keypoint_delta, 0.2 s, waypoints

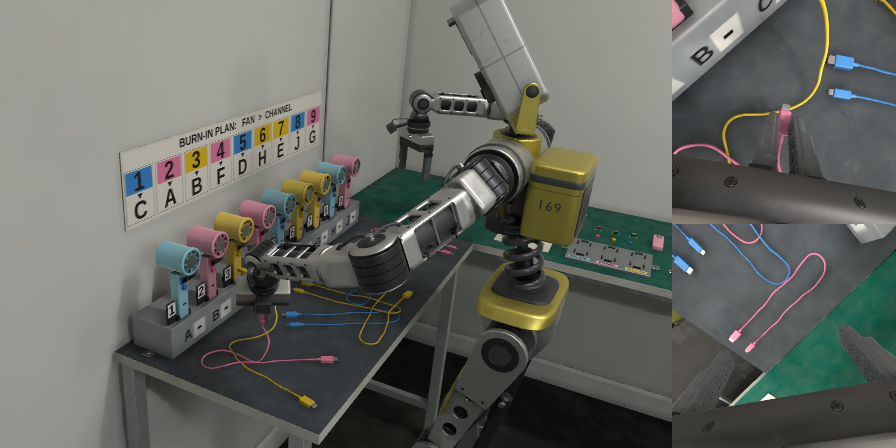R 267 582 1835, 0 100 0, -46 0 89, 110. L -121 738 1221, -6 89 46, 99 1 12, 11. Base. Camera 808, 2 39 92, 100 -6 0

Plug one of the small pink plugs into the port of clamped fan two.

R500500500 L502489503459496504484497497 B500500500
